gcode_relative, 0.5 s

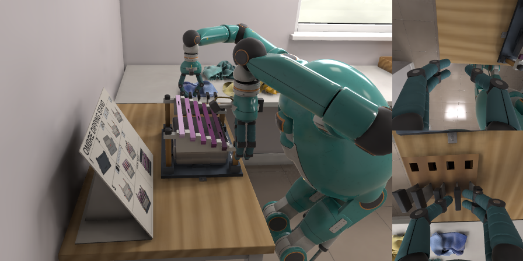R 469 -334 118, 0 0 -100, 100 2 0, 17, tips 0 -18 146, 12 17 146, -12 16 147. L 388 367 229, 0 0 -100, 1 -100 0, 27, tips 0 23 146, 12 -22 147, -12 -21 146. Base. Camera 562 1111 648, -8 -89 -44, -100 7 3

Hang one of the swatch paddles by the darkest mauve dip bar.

T1 G91 G1 X0.0 Y-0.5 Z-0.7 A0.0 B0.0 C0.0 S5.8
T1 M100 (thumb) 0.0 7.2 0.5
T1 M100 (index) 0.0 -6.5 0.3
T1 M100 (middle) 0.0 -6.4 0.2
T2 G91 G1 X0.0 Y0.0 Z0.0 A0.0 B0.0 C0.0 S27.2
